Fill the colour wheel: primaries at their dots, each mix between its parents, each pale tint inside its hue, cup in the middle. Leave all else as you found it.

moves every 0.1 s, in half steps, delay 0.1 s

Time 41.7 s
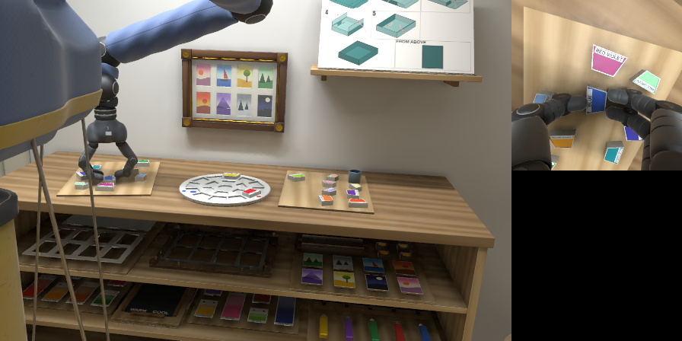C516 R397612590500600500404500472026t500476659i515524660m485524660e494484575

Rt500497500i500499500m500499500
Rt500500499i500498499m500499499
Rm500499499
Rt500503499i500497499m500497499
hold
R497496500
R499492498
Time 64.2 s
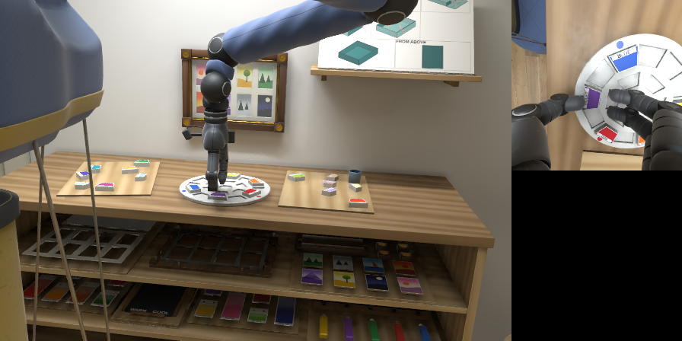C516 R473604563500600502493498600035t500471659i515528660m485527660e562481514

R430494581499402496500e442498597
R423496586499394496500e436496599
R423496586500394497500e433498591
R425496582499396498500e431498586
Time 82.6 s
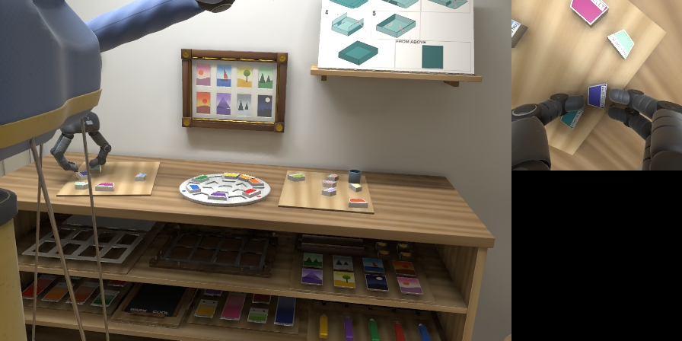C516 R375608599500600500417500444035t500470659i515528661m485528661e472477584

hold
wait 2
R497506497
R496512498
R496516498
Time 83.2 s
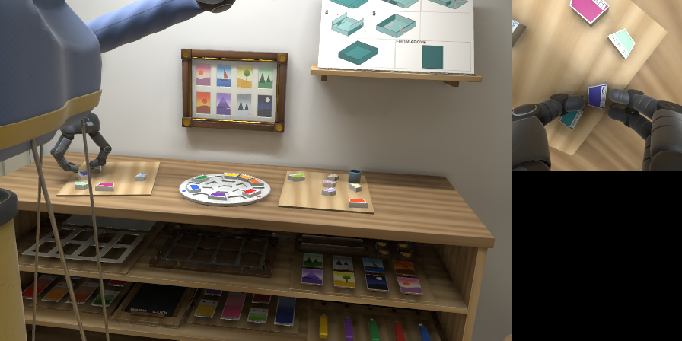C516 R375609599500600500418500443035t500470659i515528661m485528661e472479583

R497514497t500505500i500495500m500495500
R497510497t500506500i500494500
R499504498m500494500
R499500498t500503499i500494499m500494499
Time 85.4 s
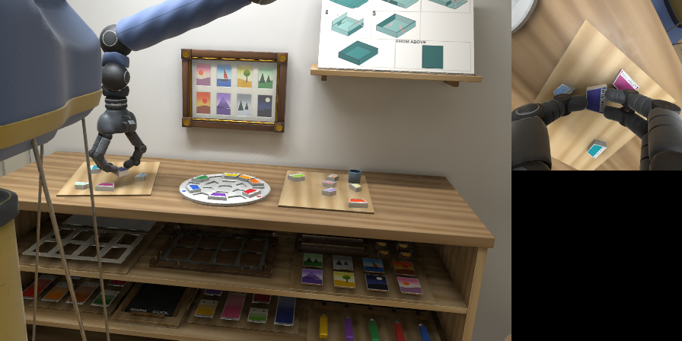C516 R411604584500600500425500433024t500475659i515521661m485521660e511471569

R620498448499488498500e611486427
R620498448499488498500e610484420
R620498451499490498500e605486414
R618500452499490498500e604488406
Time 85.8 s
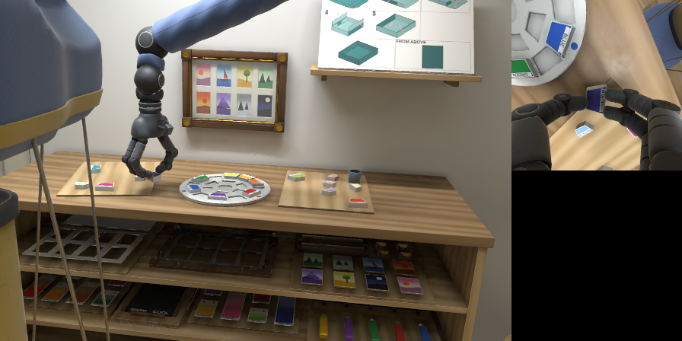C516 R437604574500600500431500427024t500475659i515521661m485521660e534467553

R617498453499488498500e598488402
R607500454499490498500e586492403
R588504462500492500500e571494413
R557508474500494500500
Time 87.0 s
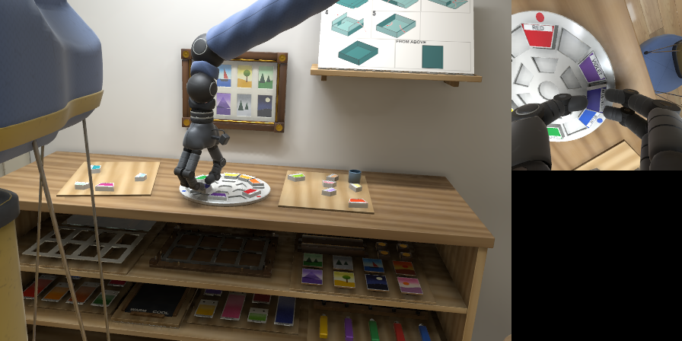C516 R467606562500600500438500421024t500475659i515521661m485521660e554466530

R497504497498500501500
R496512495496500501500
R497514497
R497512497
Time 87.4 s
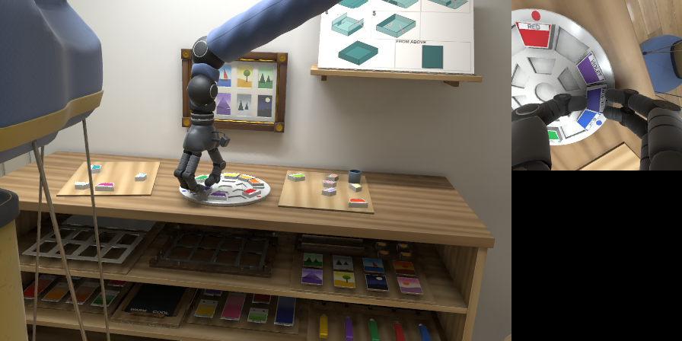C516 R466609562500600498439499421024t500475659i515521661m485521660e553467531

R499508498
R499506498t500505498i500496499m500495498
Rt500502499i500499500m500498499
R499502498t500499500i500501500m500501500
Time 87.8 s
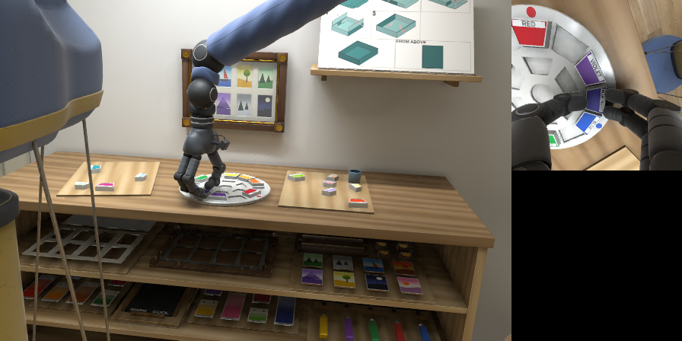C516 R466610562500600498438498421024t500474659i515521661m485521660e553468531

Rt500498500i500502500m500503500
Rt500496500i500504500m500504500
Rt500497500i500505500m500505500
hold
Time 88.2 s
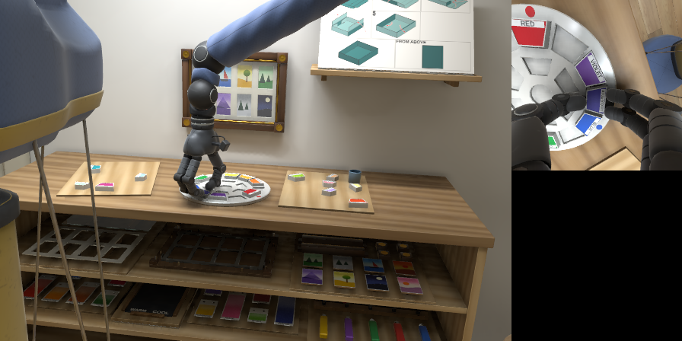C516 R467611562500600498438499421031t500471659i515525661m485525660e553468531

Rt500500499m500502500
hold
Rt500501500
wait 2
R497494497t500499500i500501499m500502500
R497488497
R494478499m500501500
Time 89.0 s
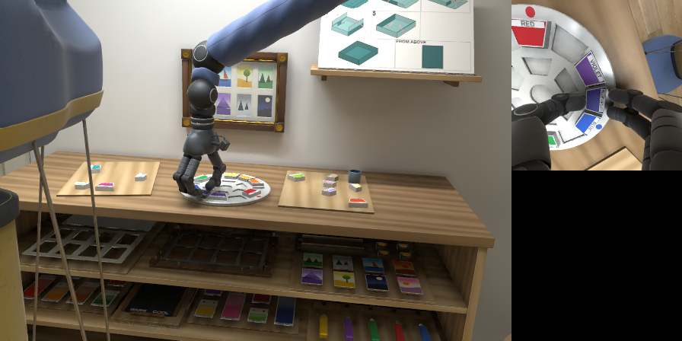C516 R466610562500600498439499421034t500471659i515527660m485528660e553468530

R487470500500498500500t500499500i500501500
R463470505500490500500
R436478511500482500500e463494549
R407488517500474500500e437496578
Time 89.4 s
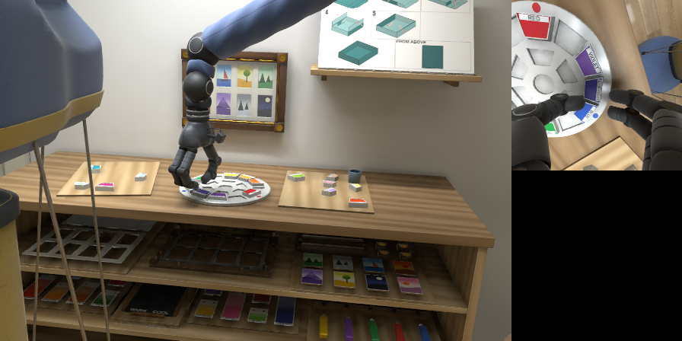C516 R460605563500600499444499417035t500471659i515528660m485528660e550466536

R386494519500468500500
R374498520502466499500
R373496522503466500500e402514588
R373496522501464502500e394508585
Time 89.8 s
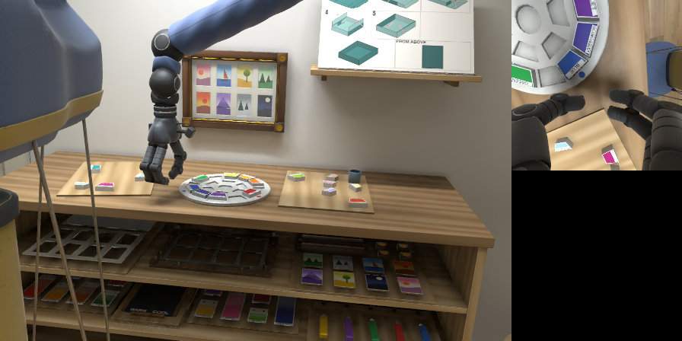C516 R435605568500600499465499406035t500470659i515528660m485528660e530467556

R374496520501464502500e394510576
R376500519503464500500e392512570
R380502518503466500500e392508563
R396504518502472499500e407512551
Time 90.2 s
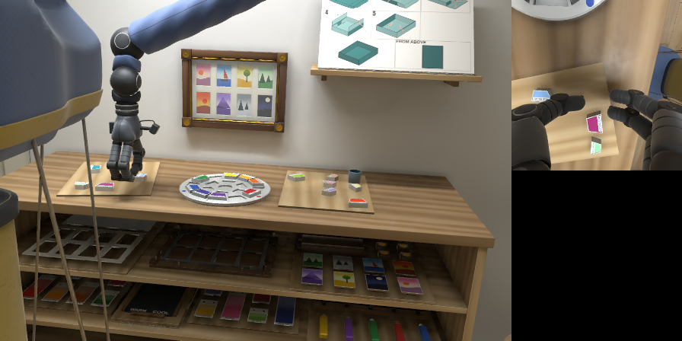C516 R410605572500600500490500401035t500470659i515528660m485528660e506469572

R418506513500478500500e427516534
R451510507501486502500e461514516
R481508502
R496506498
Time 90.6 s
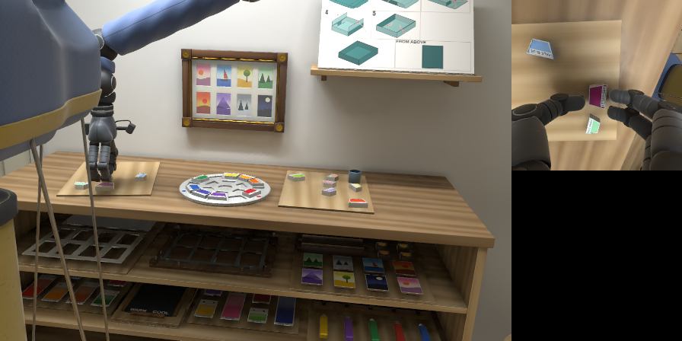C516 R399607575500600500501500400035t500470659i515528660m485528660e494471577

R497502497
R496500498500500500500
hold
hold
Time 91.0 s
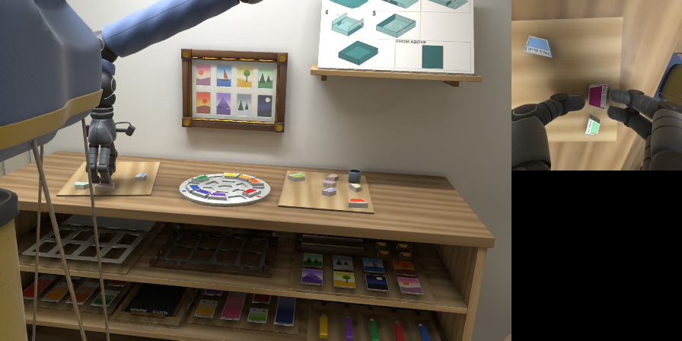C516 R398608574500600500501500400035t500470659i515528660m485528660e494471577

R499498498
hold
hold
R497504497
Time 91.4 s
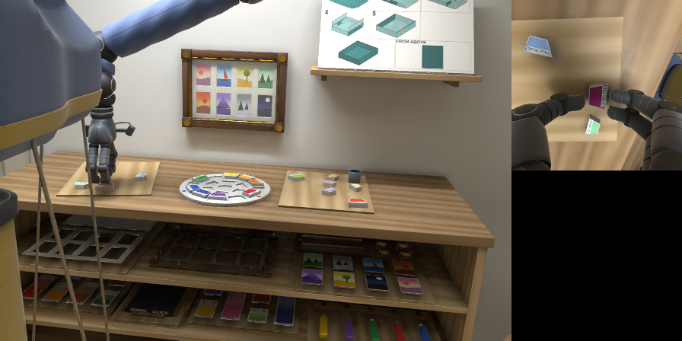C516 R398608574500600500501500400035t500470659i515528660m485528660e494472577

R499512496
R499516496
R499514498t500505500i500496500m500496500
R497510500i500495500m500495500
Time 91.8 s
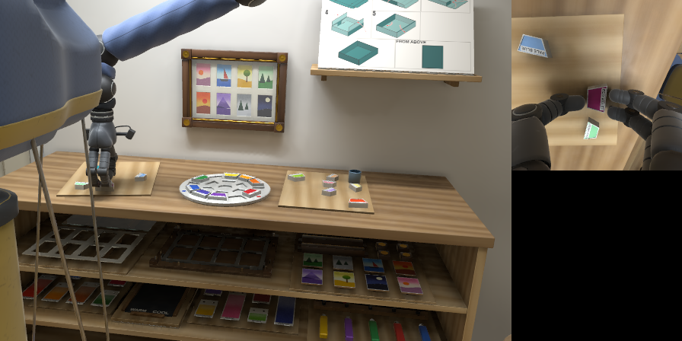C516 R399611574500600500501500400034t500471659i515527660m485527660e494474577

Rt500505500m500495500
R499500498t500503500i500495500m500495500
Rt500502500i500495500m500495500
Rt500499499i500499500m500499500
Rt500501498i500499499m500499499
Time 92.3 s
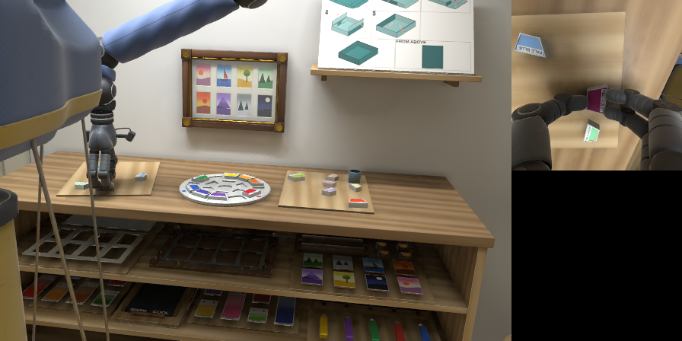C516 R399611574500600500501500400025t500475659i515522660m485522660e494474577

hold
R499494498t500504498i500498499m500498499
R499488498
R502474499i500497499m500497499
R509464495500498500500t500505498m500496499
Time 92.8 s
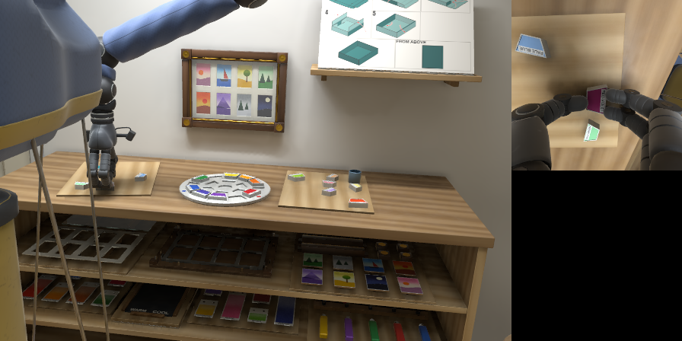C516 R399610574500600500501500400025t500475658i515522660m485522660e495473577

R535464492500496500500i500496499
R567472487500492500500t500506498m500495499e568468470
R604484482500488500500e599470450
R624492478500486500500i500494498m500494498
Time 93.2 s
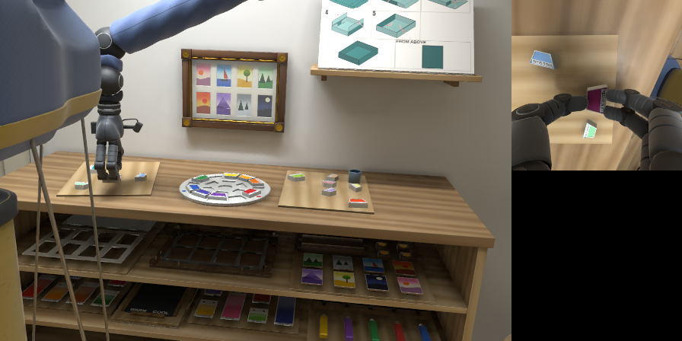C516 R409604572500600501505501400024t500475659i515522660m485522661e508466571

R637498475499484498500
R639498477499482498500e622478412
R639498477499482498500t500507497e620476404
R636496476500484500500e619478392
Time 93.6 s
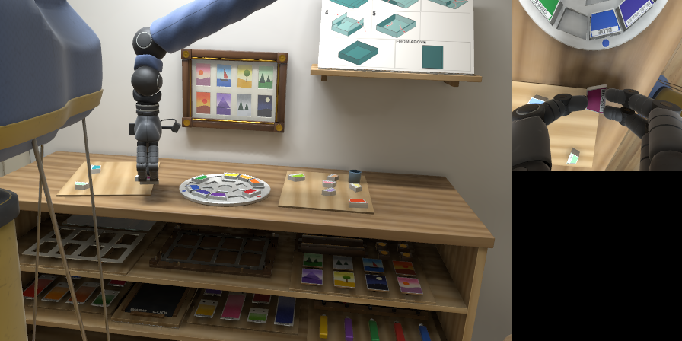C516 R437604568500600500517500401024t500475659i515521660m485521661e533462553

R639498474500484497500e613486386
R639498477500484497500e605486382
R637498478499484498500e593484380
R632500477500486500500
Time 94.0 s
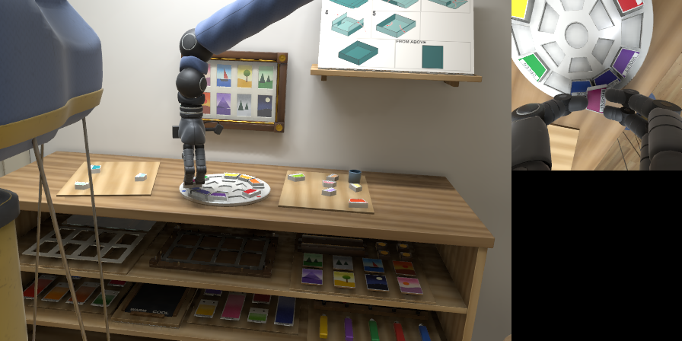C516 R467604563500600500529500404024t500475659i515522660m485521661e555459529

R613502480502486499500e574512379
R585504484500490497500e560534396
R551508489500494497500e535540430
R522508495e513530466
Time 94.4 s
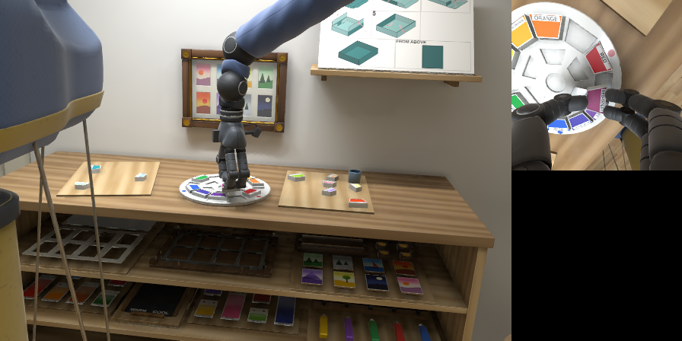C516 R488605560499600500537501407024t500475659i515522660m485521661e567463508

hold
R497502500
hold
hold
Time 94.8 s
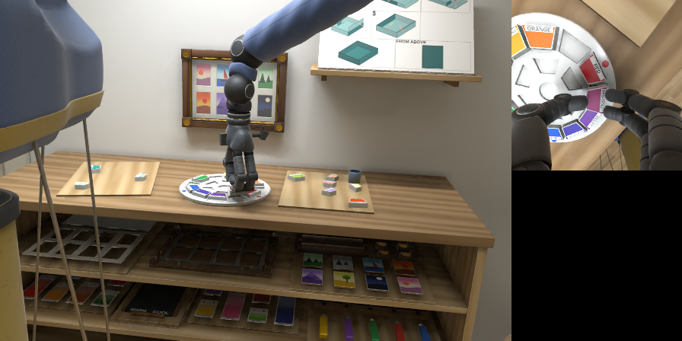C516 R490606560500600500537500407024t500475659i515522660m485521661e567465507

hold
R497504497498500501500
R498510494497500503500
R499512496
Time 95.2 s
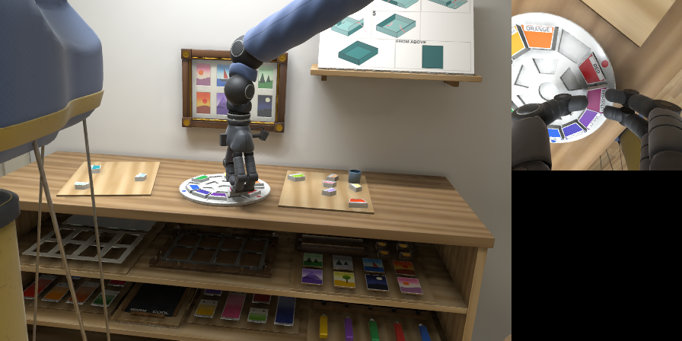C516 R490607559499600500537500407024t500475659i515522660m485521661e567466507

R499510498
R497508500
R499506498t500505497i500496498m500496498
R499504498t500502499i500499499m500499499
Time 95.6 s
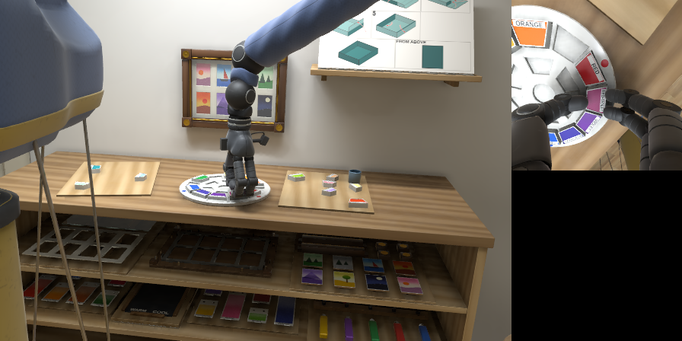C516 R490610559499600499537500407024t500475659i515522660m485521661e567467507

Rt500499500i500501500m500501500
Rt500498500i500502500m500502500
Rt500496500i500504500m500504500
Ri500504500m500505500
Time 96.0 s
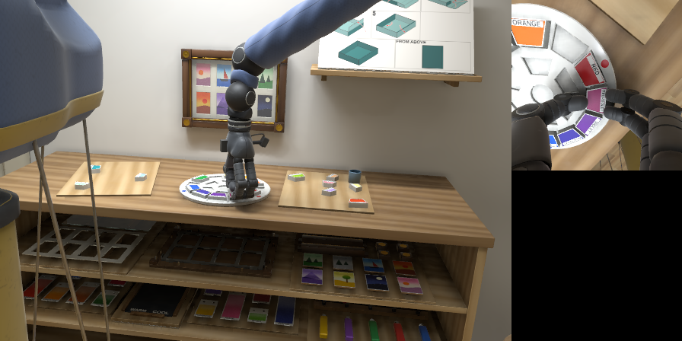C516 R490611559499600499537500407026t500474659i515523660m485523661e567467507

hold
Rm500502500
Rt500500499
hold
Rt500501500
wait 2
R496492498t500499500i500502500m500501500
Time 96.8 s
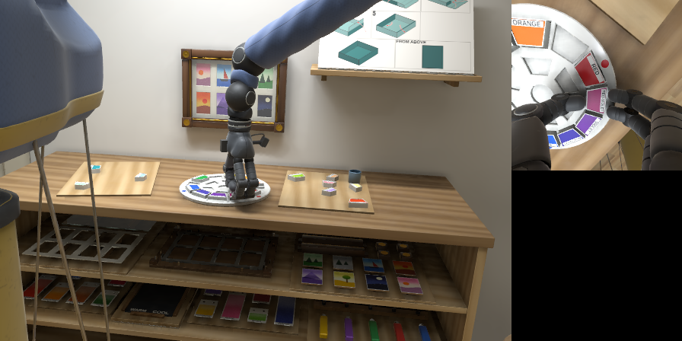C516 R490611559499600499537500407032t500472659i515526660m485527661e567467507

R499488498
R502476499
R510468497500502500500t500499500
R537470495500506500500
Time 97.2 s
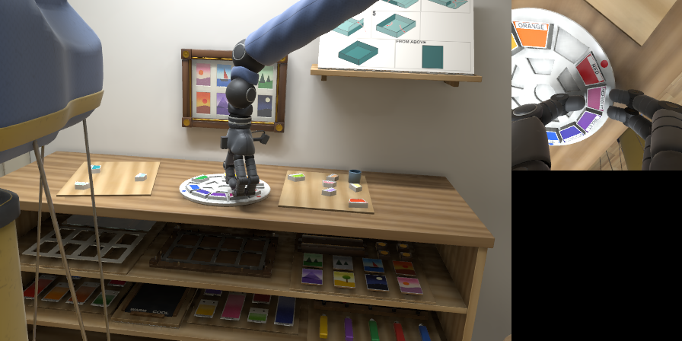C516 R491607559499600499537500407035t500471659i515528660m485528661e568465505

R570478494500510500500e528480436
R606486490500516500500
R630492491502520499500
R643496488500522497500
